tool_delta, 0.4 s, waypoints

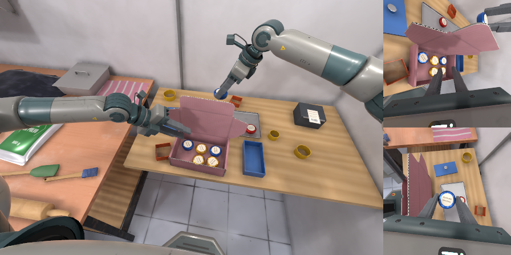R 121 441 546, -37 91 18, 44 0 90, 55. L -28 521 389, 73 67 14, 67 -74 2, 30. Base. Head 10 51. Camera 706, 0 78 63, 100 0 0

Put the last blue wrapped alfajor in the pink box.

R543454443496497513498 L533491450472479443500 B500500500
